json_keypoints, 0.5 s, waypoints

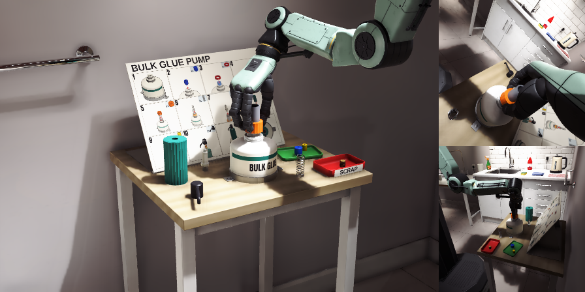R 549 112 141, 0 0 -100, -21 98 0, 36, tips 20 27 148, 31 82 150, 8 83 150, -14 51 67. Camera -647 963 607, 80 -50 -34, -53 -85 -1
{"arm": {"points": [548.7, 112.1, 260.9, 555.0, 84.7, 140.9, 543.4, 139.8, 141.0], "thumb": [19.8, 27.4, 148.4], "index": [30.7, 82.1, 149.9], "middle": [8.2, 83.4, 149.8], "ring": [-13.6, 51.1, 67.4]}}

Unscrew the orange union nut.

{"arm": {"points": [550.3, 112.2, 260.9, 554.2, 82.3, 141.0, 546.0, 141.3, 140.8], "thumb": [19.9, 26.0, 148.5], "index": [30.8, 83.2, 150.0], "middle": [8.2, 84.5, 149.8], "ring": [-13.6, 50.1, 67.4]}}
